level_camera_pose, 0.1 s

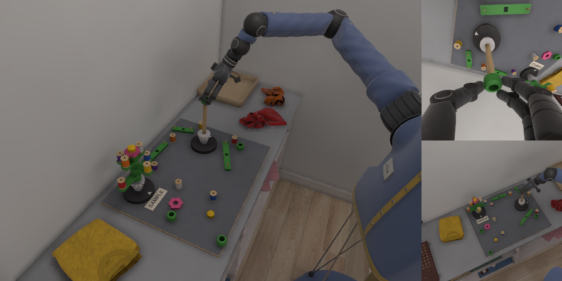R 5 701 1114, -50 86 -8, -5 -13 -99, 28, tips 0 -26 176, 15 28 178, -15 21 176. Base. Camera 987, 3 65 76, 100 -4 0
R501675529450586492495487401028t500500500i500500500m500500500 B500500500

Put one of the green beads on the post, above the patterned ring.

R501675529450586491495486401013t500506498i500491498
